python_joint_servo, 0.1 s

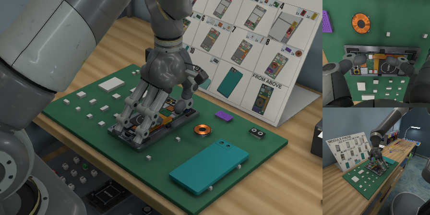R joints 11 43 43 109 -55 53 -145, 531 198 36, -2 0 -100, -100 -9 2, 44, tips 0 -34 157, 30 125 157, 0 33 159, -30 124 157. Torso joints 775. Base. Camera -72 -533 692, 52 65 -55, 77 -63 -2
arm.servo_j([0.200, 0.759, 0.751, 1.907, -0.958, 0.919, -2.522])
arm.gripper.move(0.044)
arm.move_thumb(0.000, -0.034, 0.157)
arm.move_index(0.030, 0.125, 0.157)
arm.move_middle(0.000, 0.033, 0.159)
arm.move_ring(-0.030, 0.124, 0.157)
torso.move(0.775)
base.move(0.000, 0.000, 0.000)

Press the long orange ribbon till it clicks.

arm.servo_j([0.192, 0.774, 0.740, 1.902, -0.965, 0.910, -2.514])
arm.move_thumb(0.000, -0.035, 0.158)
arm.move_index(0.030, 0.124, 0.157)
arm.move_middle(0.000, 0.033, 0.160)
arm.move_ring(-0.030, 0.125, 0.157)
